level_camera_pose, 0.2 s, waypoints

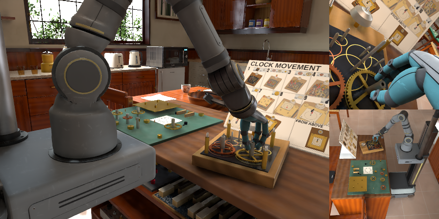R 233 251 589, 4 100 4, 91 -5 41, 15, tips 12 25 105, 21 53 106, 6 53 105. Base. Camera 323, 0 26 97, 100 -1 0
R558563397504600504591495541015t500500500i500500500m500500500 B500500500

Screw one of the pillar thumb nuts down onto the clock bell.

R558558397504600504591494541016i499500499
